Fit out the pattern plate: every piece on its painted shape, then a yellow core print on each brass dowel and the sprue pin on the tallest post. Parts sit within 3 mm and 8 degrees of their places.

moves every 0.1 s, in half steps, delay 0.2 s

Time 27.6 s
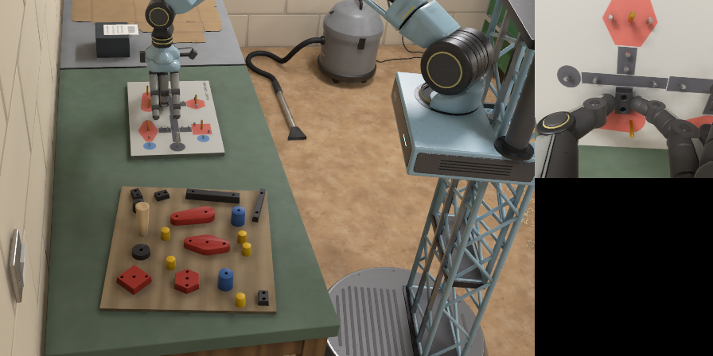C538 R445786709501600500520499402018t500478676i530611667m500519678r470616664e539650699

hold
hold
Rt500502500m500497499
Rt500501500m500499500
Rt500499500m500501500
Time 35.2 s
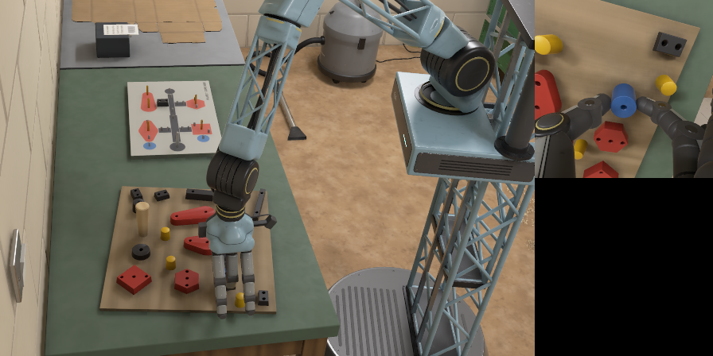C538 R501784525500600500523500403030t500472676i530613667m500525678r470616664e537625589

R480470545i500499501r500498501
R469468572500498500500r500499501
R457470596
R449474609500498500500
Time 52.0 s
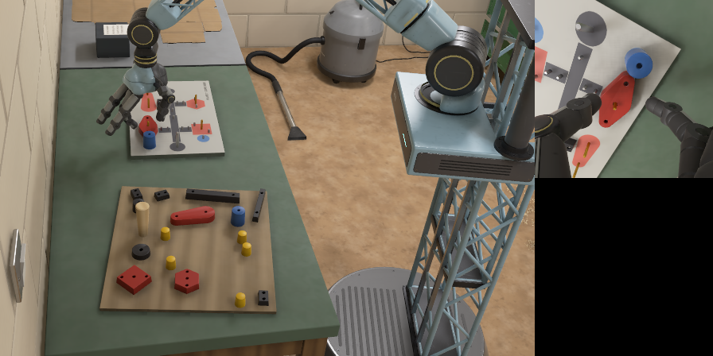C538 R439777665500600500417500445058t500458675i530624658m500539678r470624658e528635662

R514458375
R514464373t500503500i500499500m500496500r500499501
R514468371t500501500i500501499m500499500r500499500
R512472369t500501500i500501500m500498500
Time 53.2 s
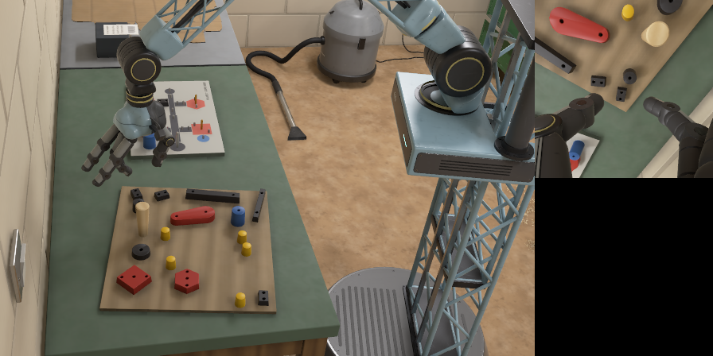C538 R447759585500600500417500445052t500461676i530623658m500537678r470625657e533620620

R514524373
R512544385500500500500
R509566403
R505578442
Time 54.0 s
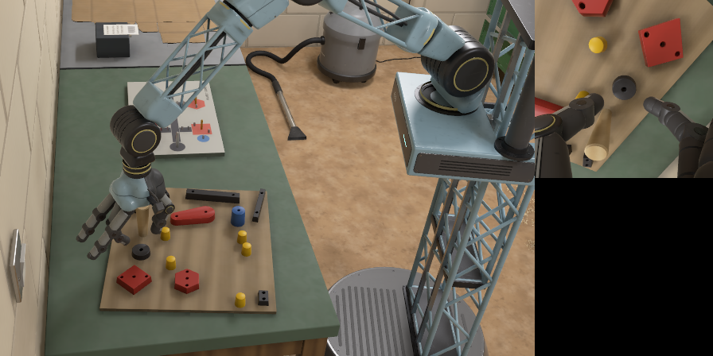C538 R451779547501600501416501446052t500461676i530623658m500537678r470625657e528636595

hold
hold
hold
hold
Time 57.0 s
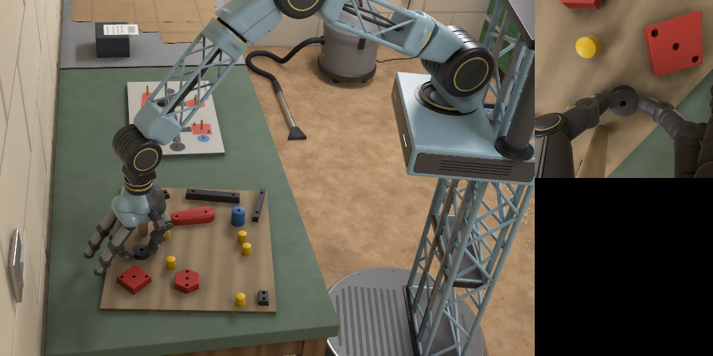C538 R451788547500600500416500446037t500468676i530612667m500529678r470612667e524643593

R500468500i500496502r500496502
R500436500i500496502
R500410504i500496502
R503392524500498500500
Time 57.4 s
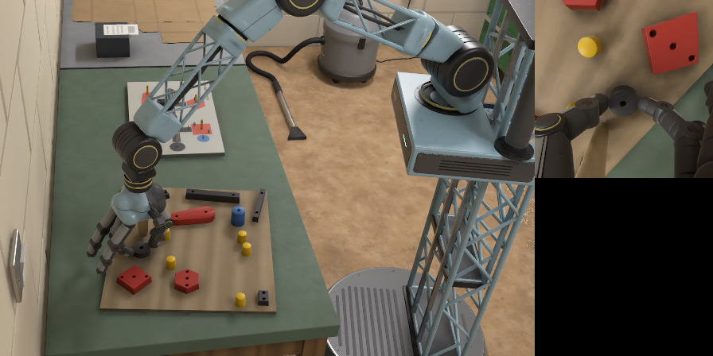C538 R451786547500600500416500446037t500468676i530606670m500529678r470605671e525641594

R506392548500496498500
R506410582500494498500e527432569
R509434606500492498500
R510460624500492498500
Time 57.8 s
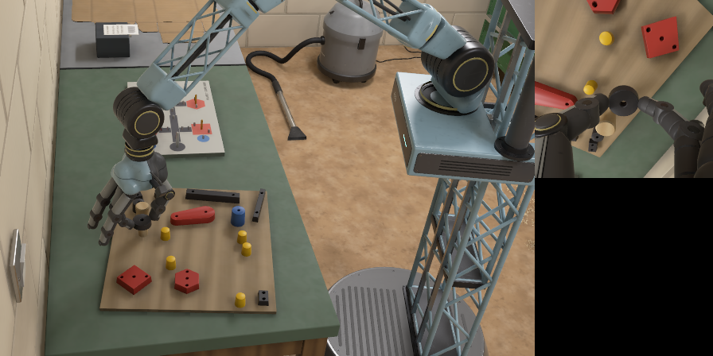C538 R451765551500600500417500444037t500468676i530603672m500529678r470603672e532628599

R512478628500490498500
R512492630502490498500
R512502630502490500500
R512508630500490500500
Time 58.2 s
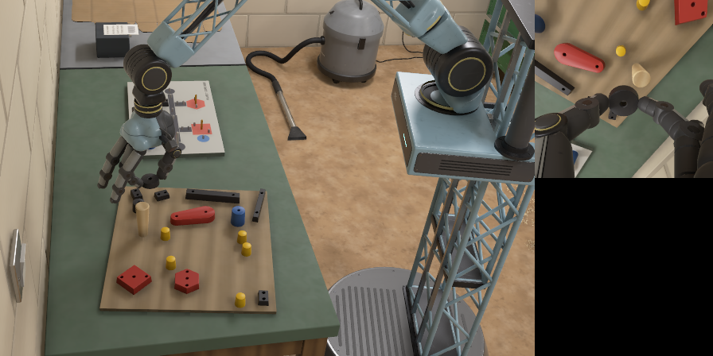C538 R453755575500600499421500439037t500468676i530603672m500529678r470603672e537616615

R512514630500492498500
R510518628502492498500
R512522626502490500500
R512526626500490500500
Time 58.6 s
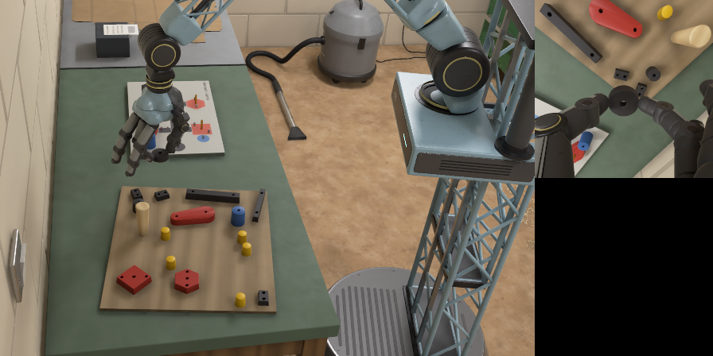C538 R456756602500600500425500434037t500468676i530603672m500529678r470603672e539612630

R512528628500490500500
R512534626502492500500
R512534620502492500500
R511534604500492500500
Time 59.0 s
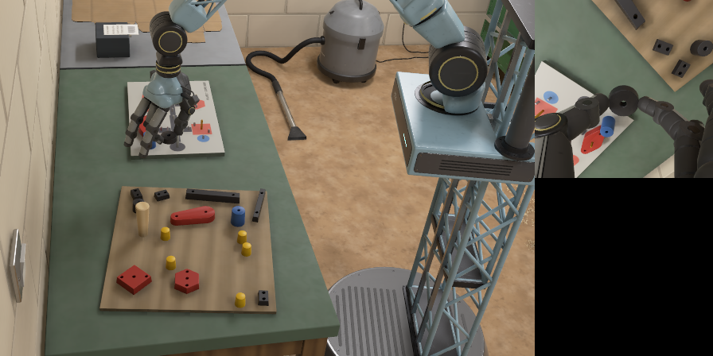C538 R459762629500600500430500428037t500468676i530603672m500529678r470603672e540613645

R508534588500494500500
R507528558502496500500
R502518532
R501508512
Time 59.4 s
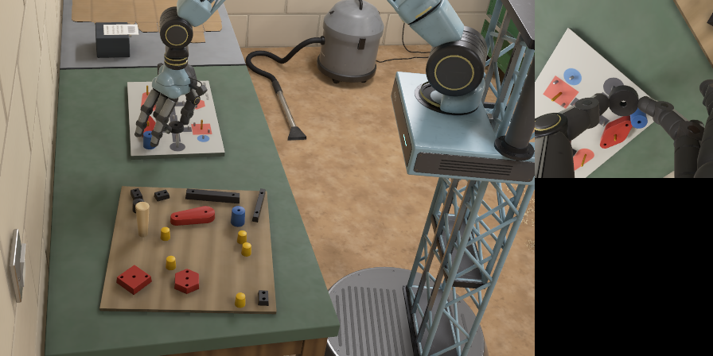C538 R461769651500600500434500425037t500468676i530603672m500529678r470603672e540616657

R500504504500498502500
hold
R502500500500500500500
hold
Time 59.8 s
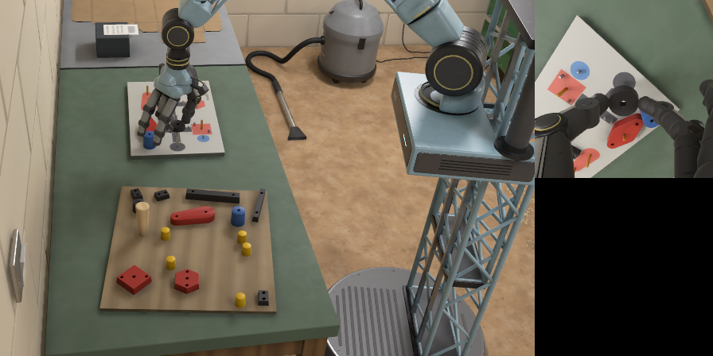C538 R461772655500600501435500424037t500468676i530603672m500529678r470603672e540618660

R500506498
R502512498502500502500
R502514498
R500510498
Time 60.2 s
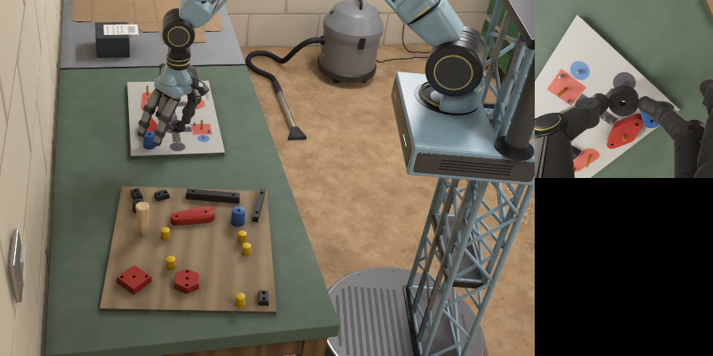C538 R461772655500600501435500424037t500468676i530603672m500529678r470603672e539618660

R500508500
R500508502
R500512500
R500516500
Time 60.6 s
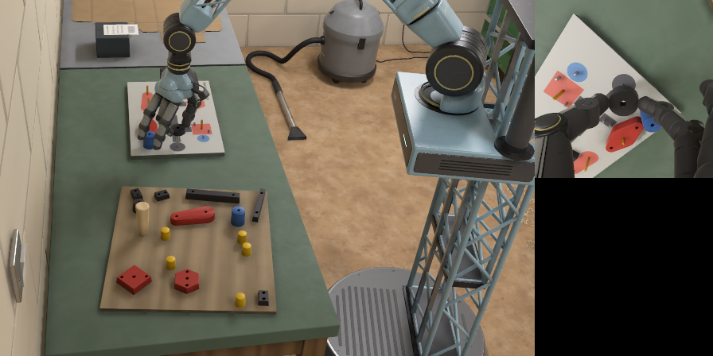C538 R461775655499600501435500424037t500468676i530603672m500529678r470603672e538619659

R500522500
R500524500
R500526500
R500528500
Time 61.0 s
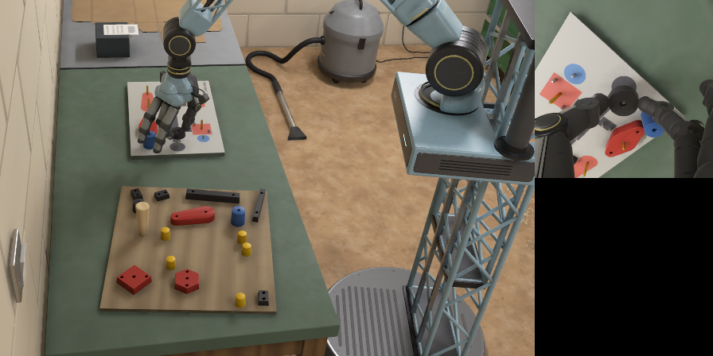C538 R461778655499600501435501424037t500468676i530603672m500529678r470603672e537621659

R500528500
R502526500
R500518500
R500510500
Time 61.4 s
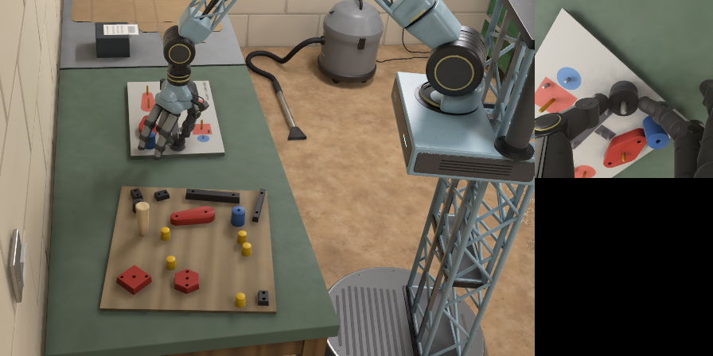C538 R461784655499600501435501424037t500468676i530603672m500529678r470603672e534624659

R500506500
R500504500
R500502500
hold
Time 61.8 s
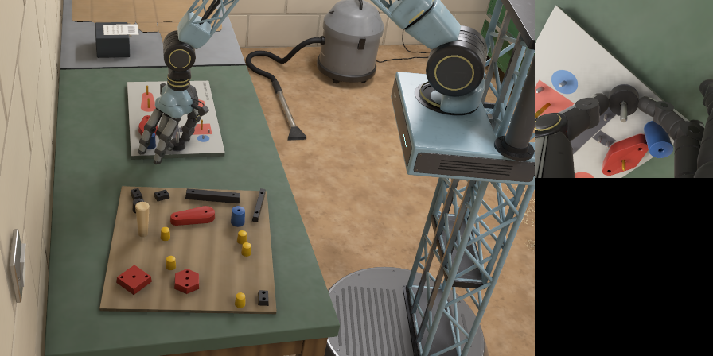C538 R461787655499600501435500424037t500468676i530603672m500529678r470603672e533626659

hold
Rt500502499m500497499
R500500500t500501500m500499500
Rt500499500m500501500
Rt500499500
Rt500498500m500501500
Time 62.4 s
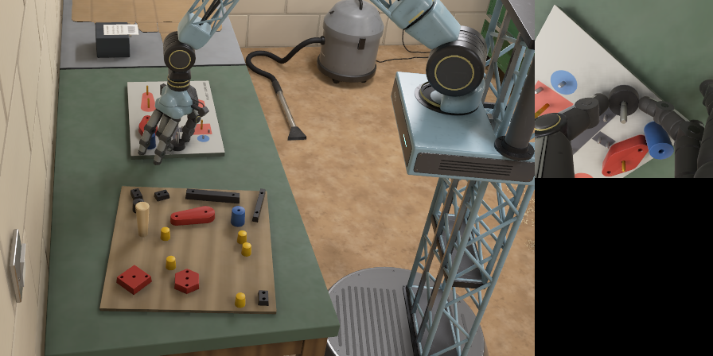C538 R461787655499600501435500424038t500468676i530603672m500530678r470603672e533626659

Rm500501500
Rt500497500m500503500
Ri500505497m500503500r500505497
Ri500510494r500510494
hold
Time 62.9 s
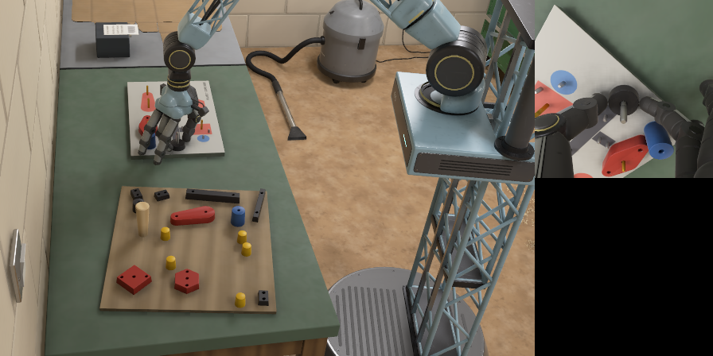C538 R461787655499600501435500424043t500465676i530603672m500532678r470603672e533626659

R500492500
R500478500
R506454490i500506496r500505496
R513428473500504500500i500509494r500508494
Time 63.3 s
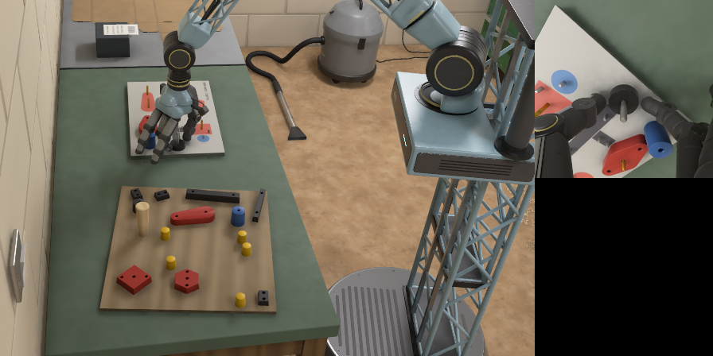C538 R461786655499600501435500424046t500464676i530612667m500533678r470612667e533626659

R523420445500512500500t500504500i500511491m500496500r500511491
R536426418500518498500t500505500m500495500
R547446398500522498500t500505500m500495500
R550462385498524498500t500501500m500498500
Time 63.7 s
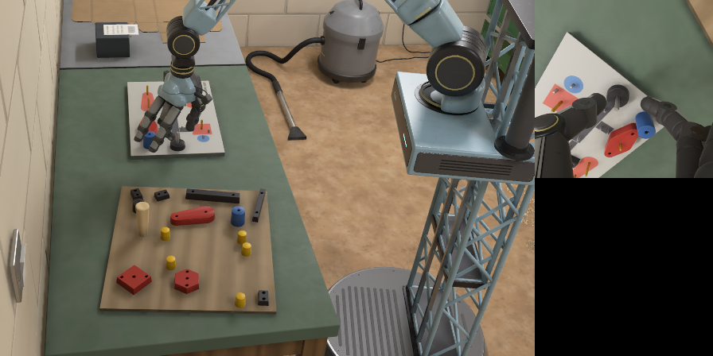C538 R465772647499600501431500427043t500466676i530622660m500532678r470621659e539616655

R554478383498524498500t500504499i500498502m500494498r500498502e525466433
R554488383500524498500t500501500i500501500m500498500r500501500e521472429
R554494383500524498500t500501500m500498500
R552498381500524498500t500504499i500497502m500495499r500497502
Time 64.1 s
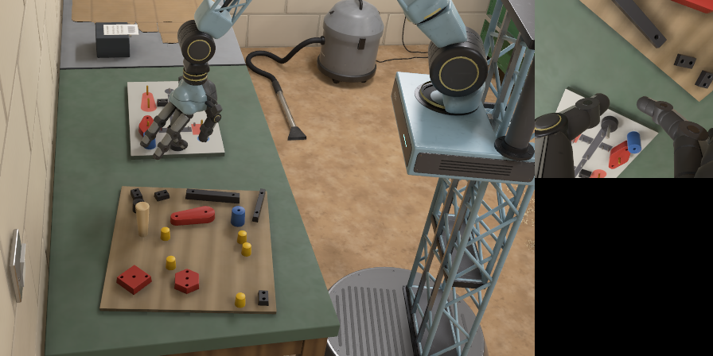C538 R475765624499600501420500440033t500470676i530624658m500526677r470624658e546606640

R552502381500526498500t500501500i500499500m500499500r500499500
R552506381500526500500i500503497m500502500r500501499
R554510381498524500500i500503497
R554512383498524500500
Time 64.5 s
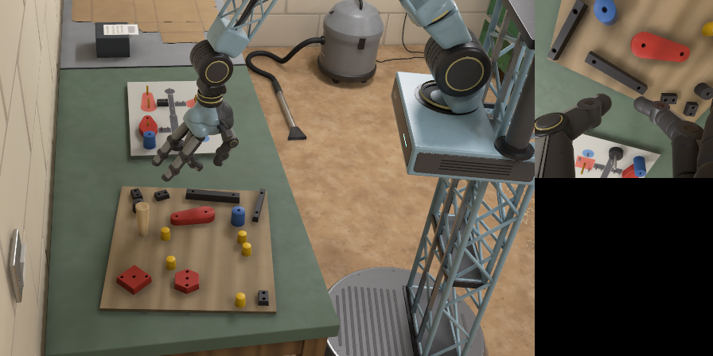C538 R486765599500600501410501456029t500471675i530619662m500524677r470622658e550602623

R554514383498524500500i500503497
R552516381500524500500i500506494
R552518383500524498500
R552520383500524500500i500507494
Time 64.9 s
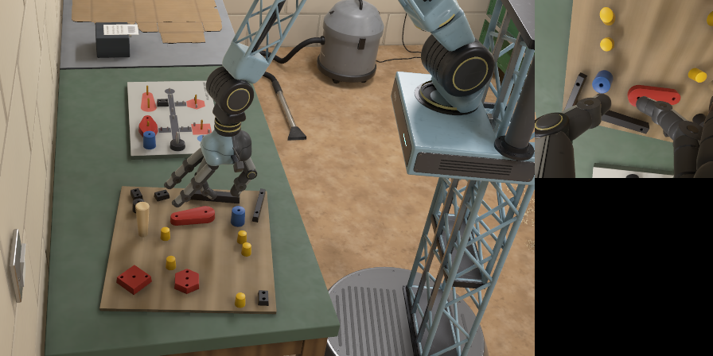C538 R498768574500600500404500473033t500471675i530618663m500527678r470625657e553602606

R552522385498524500500
R554524383498524500500i500504497
R552526385498524500500i500503497
R552528385498522500500
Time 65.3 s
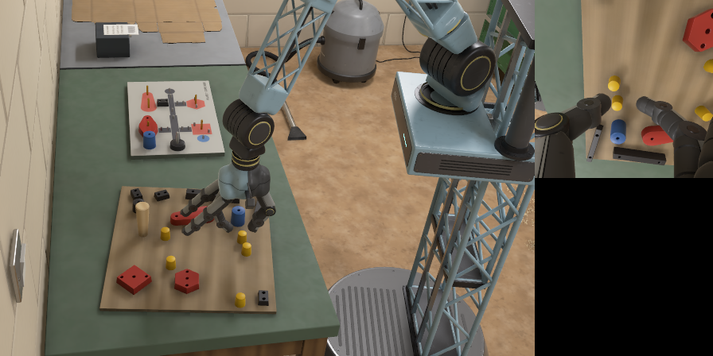C538 R509772550501600500400501491033t500471675i530623659m500527678r470625657e558604588

R549530393500520500500
R542528410500518500500
R531524432498514500500
R518518459498510500500
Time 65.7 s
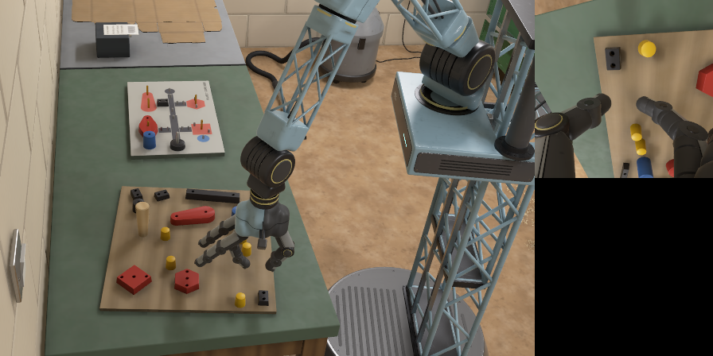C538 R519778526501600500400501507033t500471675i530625657m500527678r470625657e563610570

R509512480
R504506492
hold
hold
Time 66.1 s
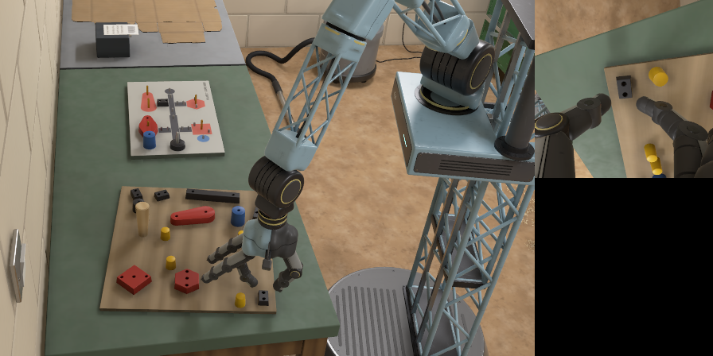C538 R523782518501600500401501513033t500471675i530625657m500527678r470625657e566614562

hold
hold
R498510500
R496520498500498502500
R496528498
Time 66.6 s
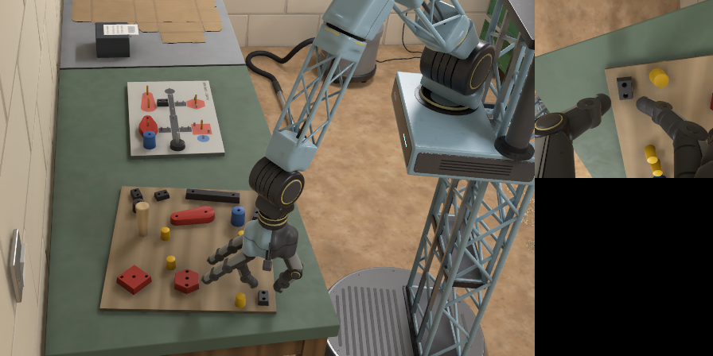C538 R523782518501600500401501513033t500471675i530625656m500527678r470625657e566614562

R498528498t500501500m500499500
R500520500m500500501
R500512500t500502500i500497503m500497500r500497503
R500504500t500500501i500500501m500499500r500500501
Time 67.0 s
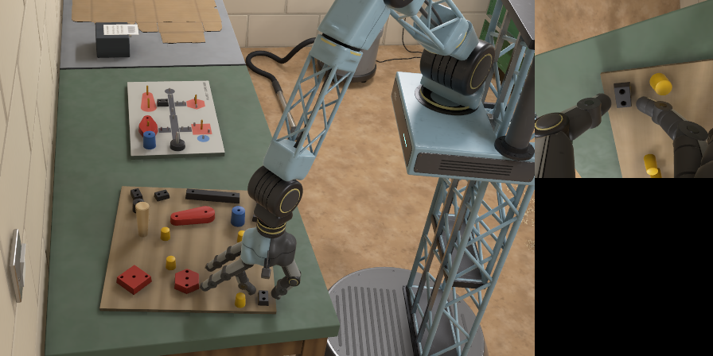C538 R522787518500600500401500512032t500471675i530625656m500527678r470625657e564618559

hold
Rt500502500i500499501m500496499r500499501
Rt500502500i500501499m500499500r500500499
Rt500505500m500496501
Rt500505500m500496501
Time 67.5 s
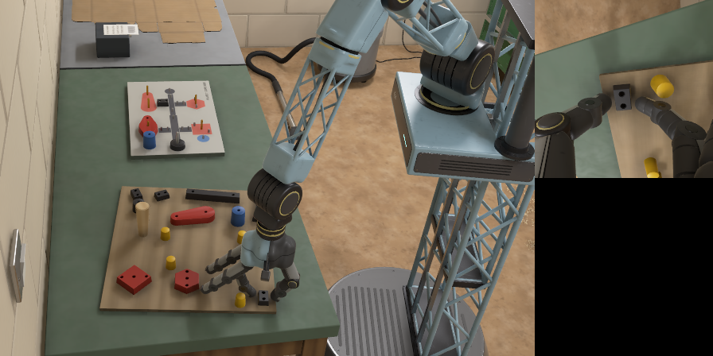C538 R522788518500600500401500512030t500472676i530624658m500525678r470624658e563619559

Rt500505500m500495500
Rt500505500m500494500
Rt500502500m500499500
Rt500503499i500500499m500495498r500504496
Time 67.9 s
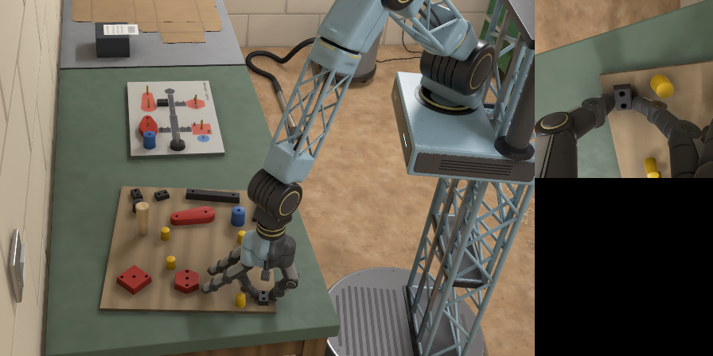C538 R522788518500600500401500512020t500477676i530623658m500520678r470619662e563619559

Ri500498502r500502499
Rt500504499i500497503m500493498r500501500
Ri500498502r500499500
hold
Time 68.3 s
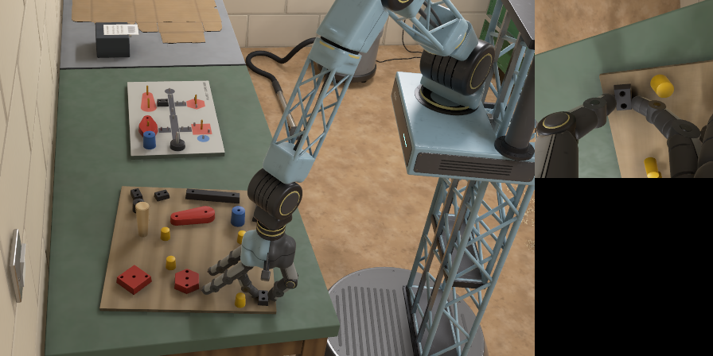C538 R522788518500600500401500512018t500478676i530620661m500519678r470619662e563619559

Ri500498501m500494498r500498501
R500498502
R498488508500502500500
R493476518500506500500
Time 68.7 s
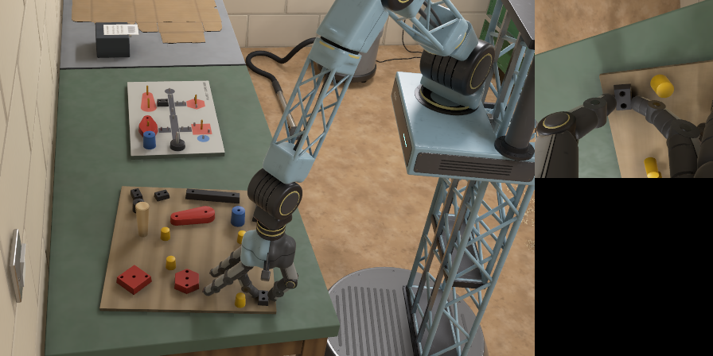C538 R522788518500600500401500512018t500478676i530617664m500519679r470613667e563619559

R482464543500512500500
R469458570500516500500
R458460592500522500500
R453464602500526500500
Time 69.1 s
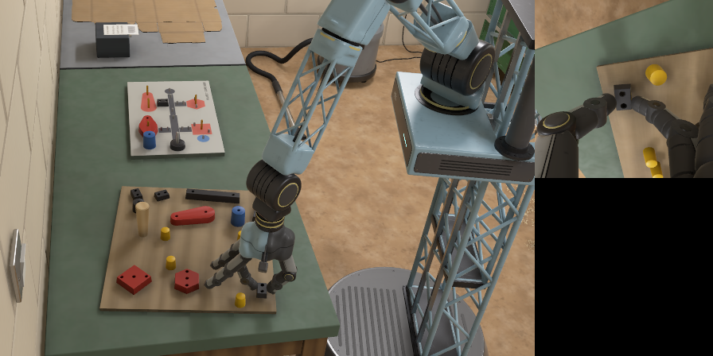C538 R520784522500600500401500517018t500478676i530612667m500519679r470611668e564615562

R451470609500528498500
R451474611500528498500
R451478612502528500500
R451480611502528500500
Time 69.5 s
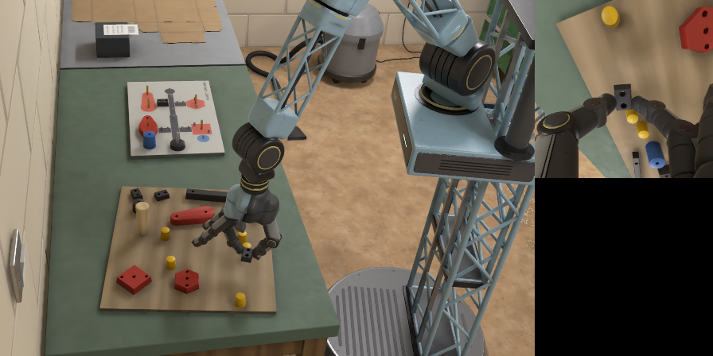C538 R511776542500600499406500534018t500478676i530612667m500519679r470611668e561608575

R451484609502528500500
R449484611500528500500
R449484613500528500500
R451486612502528500500
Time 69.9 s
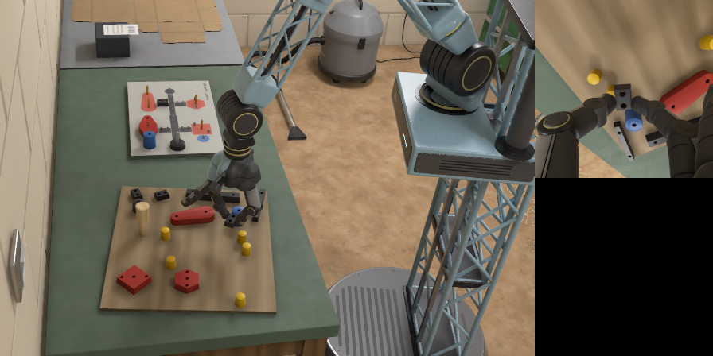C538 R501772565500600500415500552018t500478676i530612667m500519679r470611668e558605587

R451490611502528500500
R449492611502528502500
R451492612502528502500
R451492611500528500500
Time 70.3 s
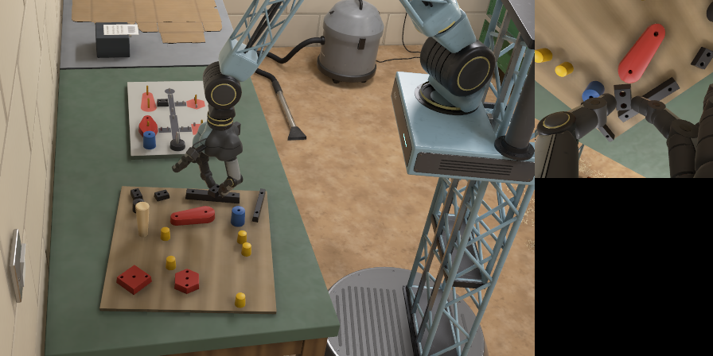C538 R491769589500600500427500568018t500478676i530612667m500519679r470611668e553604599

R449494611500528500500
R449498613500528500500
R449500613502528502500e470518551
R451500611502528502500e470522551
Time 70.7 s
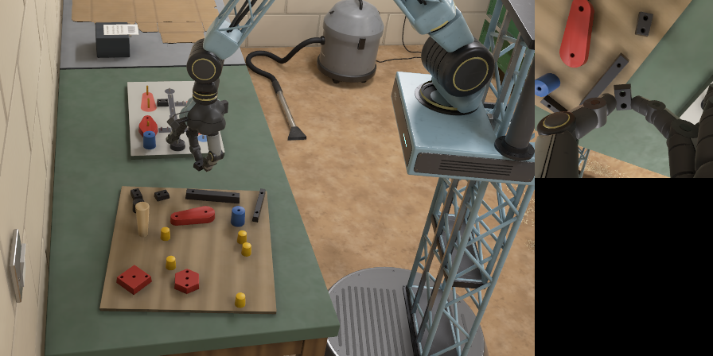C538 R480768612500600500443500582018t500478676i530612667m500519679r470611668e548605609

R451502611500528500500e470526548
R451504611500528500500e466530546
R449508611502528502500
R451512611502528502500
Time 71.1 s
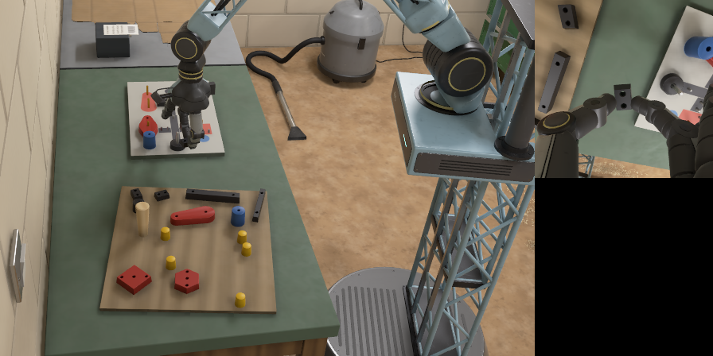C538 R470768636500600500461500592018t500478676i530612667m500519679r470611668e542610620

R451518609500528502500
R453526606500526500500
R458534592502524500500
R467540572502518502500
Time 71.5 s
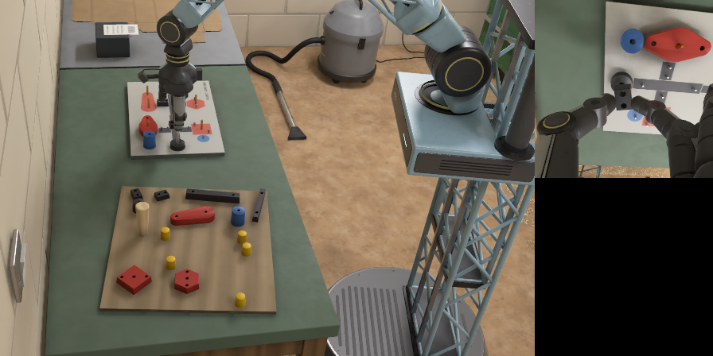C538 R460771659500600500481500598018t500478676i530612667m500519679r470611668e534618630

R480536543500512502500
R491530522
R498516506
R500506500502500502500
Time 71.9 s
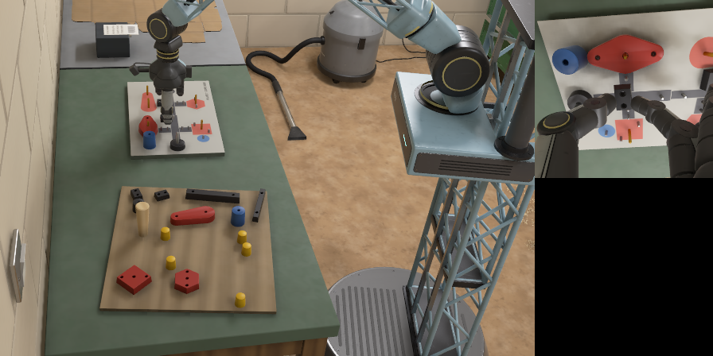C538 R453778675501600500494500600018t500478676i530612667m500519679r470611668e527629637

hold
hold
R498504500
R496510498498500500500
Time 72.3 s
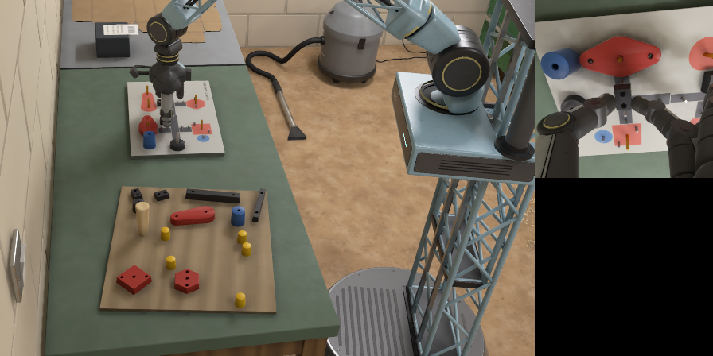C538 R452780675500600501495499600018t500478676i530612667m500519679r470611668e526630638

R496514498
R498516500
R500512500
R500510500
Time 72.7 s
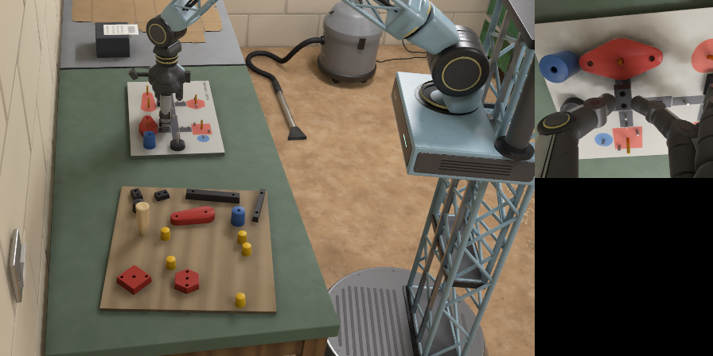C538 R452782675500600500495500600018t500478676i530612667m500519679r470611668e525632639

R500508500
R500510500
R500510500
R502510500
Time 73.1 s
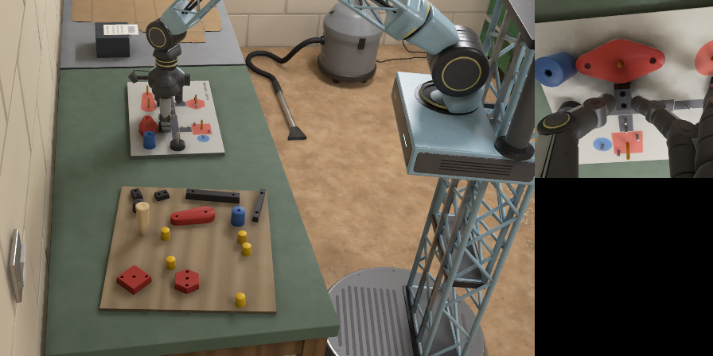C538 R451785675500600500495500600018t500478676i530612667m500519679r470611668e524633639

R502508500
R500506500
R500504500
R500502500
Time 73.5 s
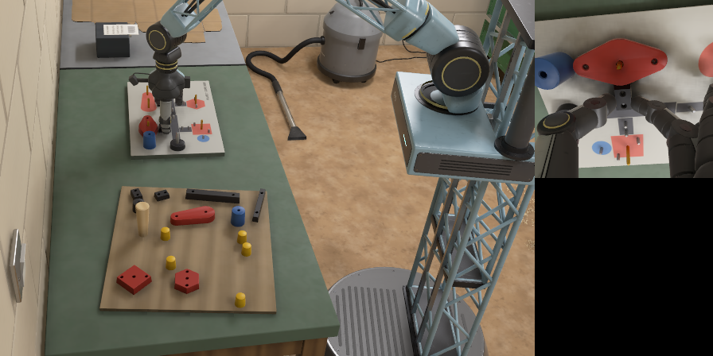C538 R452787675500600500495500600018t500478676i530612667m500519678r470611668e524634639

hold
hold
Rt500502499i500503498m500497499r500503498
Rt500499500i500501500m500499500r500501500
Rm500501500
